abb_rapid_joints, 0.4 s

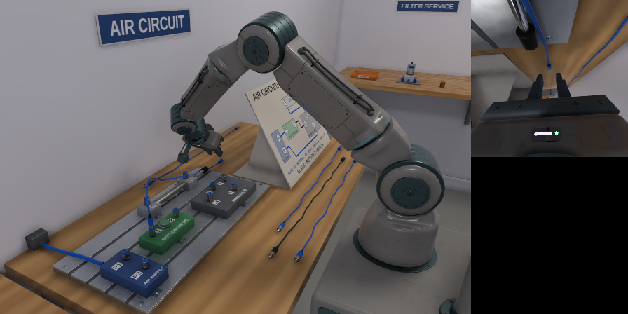R joints -10 45 -19 92 -44 49 -64, 626 -191 53, 3 -71 -71, 100 3 1, 25. Torso joints 486. Base. Camera 49 715 516, 44 -80 -41, -88 -48 0
MoveAbsJ [-9.5,45.0,-18.8,92.1,-44.2,48.7,-63.6], vmax, fine, tool0;
g_MoveTo 25.5;
Set_torso [485.6];
Set_base [0.0,0.0,0.0];

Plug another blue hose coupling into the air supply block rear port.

MoveAbsJ [-6.8,48.6,-19.7,91.6,-45.6,44.3,-62.8], vmax, fine, tool0;
